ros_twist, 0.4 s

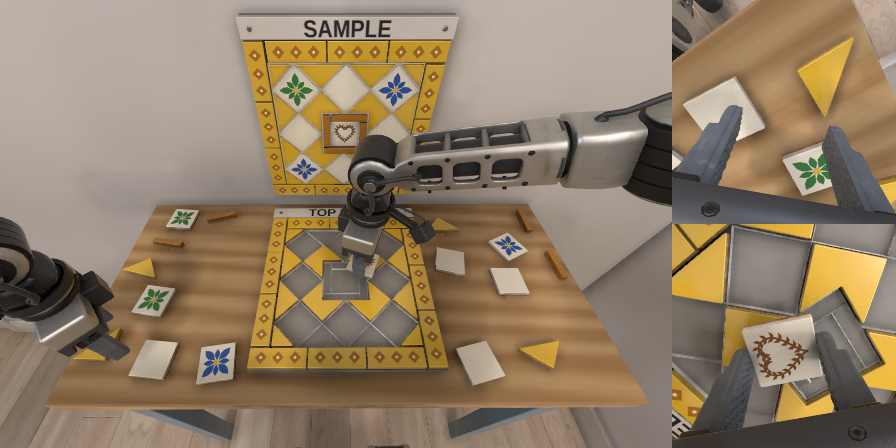R 417 -59 61, -1 0 -100, -92 38 0, 48. L 291 336 60, 0 0 -100, 73 69 0, 62. Base. Head -1 49. Camera 118 -2 502, 66 -1 -75, -2 -100 0

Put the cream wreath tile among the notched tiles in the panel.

right_twist: {linear: {x: -0.039, y: 0.075, z: -0.026}, angular: {x: 0.01, y: 0.00, z: 0.80}}
right_gripper: {position: 0.038}
left_twist: {linear: {x: -0.019, y: 0.086, z: -0.028}, angular: {x: 0.00, y: 0.00, z: 0.00}}
left_gripper: {position: 0.062}
cmd_vel: {linear: {x: 0.000, y: 0.000}, angular: {z: 0.000}}
head: {pan: 0.00, tilt: 0.00}
